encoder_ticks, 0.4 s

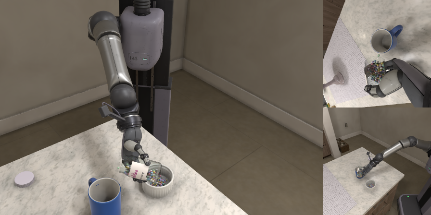R joints 120 -15 16 53 1 -15 147, 733 103 153, 77 64 -6, 14 -27 -95, 40, tips 14 13 104, 18 64 105, 3 66 106, -10 66 102. Torso joints 778. Camera 1256 171 704, -82 -5 -57, -9 99 4
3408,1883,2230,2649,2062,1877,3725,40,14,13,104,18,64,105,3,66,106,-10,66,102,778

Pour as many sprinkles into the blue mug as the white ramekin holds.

3360,1915,2243,2614,2090,1945,3740,25,15,42,96,17,46,101,3,56,103,-10,61,101,778
